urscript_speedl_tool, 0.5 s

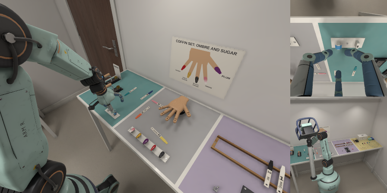R -211 537 523, 17 97 17, -30 -12 95, 60, tips 0 -27 147, 23 13 146, -53 30 146. Base. Camera 1449, -4 66 75, 100 6 0

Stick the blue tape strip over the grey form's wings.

speedl(in_tool([0.007, -0.005, 0.019, 0.00, 0.00, 0.00]), a=5)
rq_move(147)
set_thumb([0.000, 0.000, 0.000])
set_index([0.000, 0.000, 0.000])
set_middle([0.000, 0.000, 0.000])
set_base([0.000, 0.000, 0.000])
